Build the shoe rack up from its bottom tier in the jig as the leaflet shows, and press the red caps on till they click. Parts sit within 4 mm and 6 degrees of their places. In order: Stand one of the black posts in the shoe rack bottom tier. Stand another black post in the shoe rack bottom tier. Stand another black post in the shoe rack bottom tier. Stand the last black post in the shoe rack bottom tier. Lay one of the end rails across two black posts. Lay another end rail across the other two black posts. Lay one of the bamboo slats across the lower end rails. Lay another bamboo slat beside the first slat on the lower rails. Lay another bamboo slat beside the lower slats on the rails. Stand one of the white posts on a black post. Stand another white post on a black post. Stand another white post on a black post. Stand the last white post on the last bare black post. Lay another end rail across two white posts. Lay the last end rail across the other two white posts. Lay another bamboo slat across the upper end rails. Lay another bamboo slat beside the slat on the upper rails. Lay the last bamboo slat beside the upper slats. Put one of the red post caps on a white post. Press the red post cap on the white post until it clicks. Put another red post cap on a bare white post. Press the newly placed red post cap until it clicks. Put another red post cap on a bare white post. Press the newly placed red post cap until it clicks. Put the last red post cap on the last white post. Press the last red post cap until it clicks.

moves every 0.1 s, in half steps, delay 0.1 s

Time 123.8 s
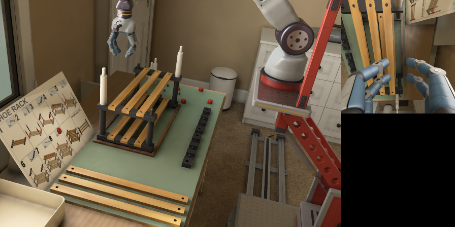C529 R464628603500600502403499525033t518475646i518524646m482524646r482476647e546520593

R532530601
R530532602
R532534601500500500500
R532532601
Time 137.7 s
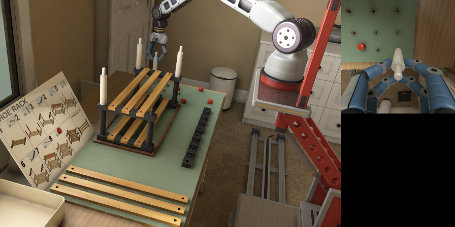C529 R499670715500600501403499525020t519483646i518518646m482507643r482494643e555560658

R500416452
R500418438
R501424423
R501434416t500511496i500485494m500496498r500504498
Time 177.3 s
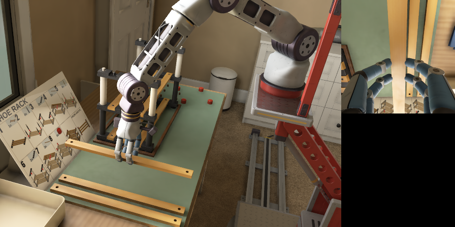C529 R482675491499600500475500403024t519481646i518521646m482521646r482481646e538545521

R499424503500504500500
R499424506499508498500
R498424508499512498500
R499424513500516500500
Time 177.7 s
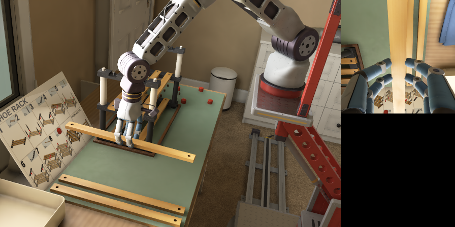C529 R482659492499600500471499404024t519481646i518521646m482521646r482481646e543533525

R500424514502520499500
R499424520502524499500
R497424525500526500500
R497424533500528500500
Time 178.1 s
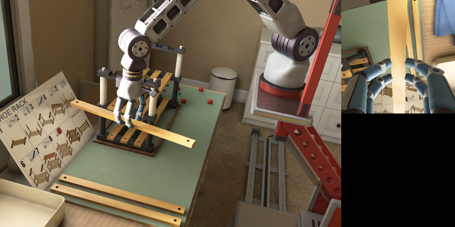C529 R482642496499600500456500410024t519481646i518521646m482521646r482481646e548524529

R496424541500530500500
R495424551500532500500
R495426565499532498500
R493438581501534497500
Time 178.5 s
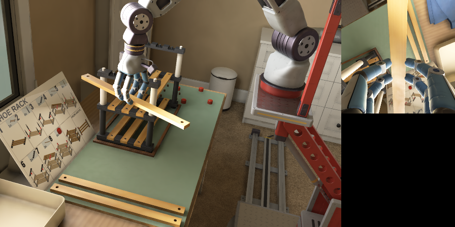C529 R481626506499600500437499422024t519481646i518521646m482521646r482481646e554514537

R492450591502536499500
R492466598502536499500
R492478603500536500500
R492490605500536500500
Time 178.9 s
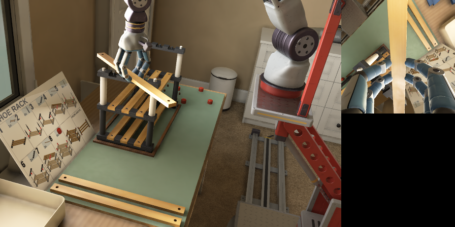C529 R479616526500600500419500442024t519481646i518521646m482520646r482481646e557507548

R493498607502536499500
R492502605502536499500
R492502605501536502500
R493500607501534502500
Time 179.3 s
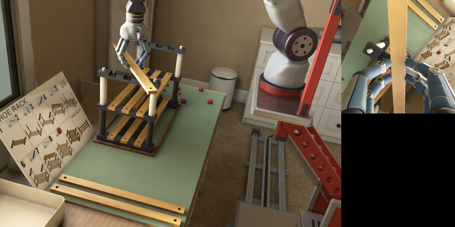C529 R478616549500600500406500465024t519481646i518521646m482521646r482481646e557505558

R493502607502534499500
R492502605502536499500
R492502605500536500500
R493504607500536500500
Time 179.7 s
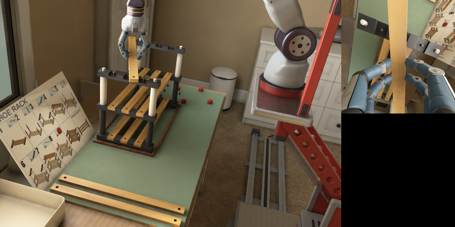C529 R476616572500600501400500491024t519481646i518521646m482520646r482481646e556505569

R493506607502534499500
R492510603503530501500
R494514597501526502500
R494520583500518500500
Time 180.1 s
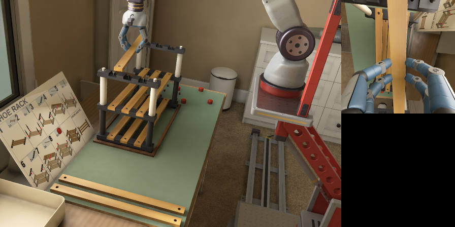C529 R474618594500600501401500515024t519481646i518521646m482520646r482481646e554507579

R495524563500510500500
R499528532
R499524510503502501500
R500514500
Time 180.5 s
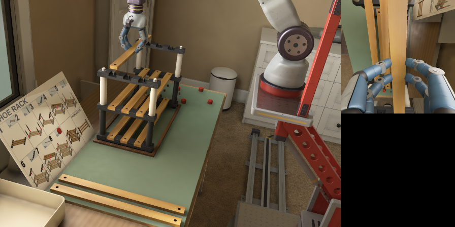C529 R474623605500600500402500522024t519481646i518521646m482520646r482481646e551511586

hold
hold
R499500498
hold
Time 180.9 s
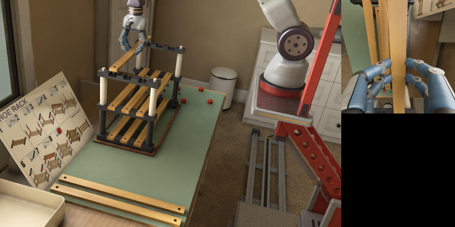C529 R474625605500600501403500523024t519481646i518521646m482520646r482481646e551512586

hold
R501502502
R504506502498502501500
R504508502498504501500
R501506502
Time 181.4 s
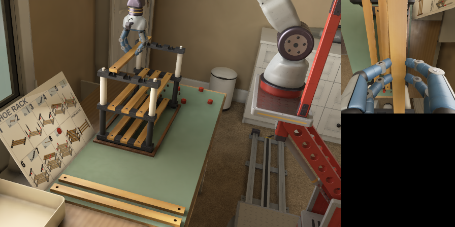C529 R474625605500600501403500523024t519481646i518521646m482520646r482481646e551512586

R501508502
R501508502
R502506499
R503506498
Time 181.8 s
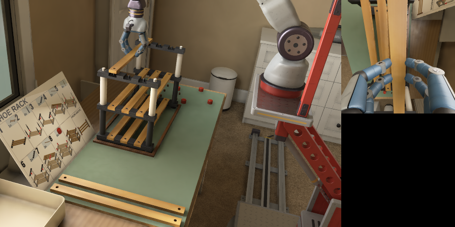C529 R474627606500600501403500524024t519481646i518521646m482520646r482481646e550512587

R502506499
R497506502
R494506502
R498506501
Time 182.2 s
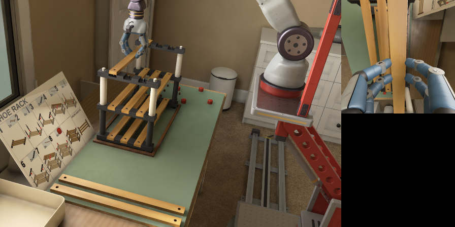C529 R474629606500600501403500524024t519481646i518521646m482520646r482480646e550513587

R502508499
R503508501
R502508499
hold
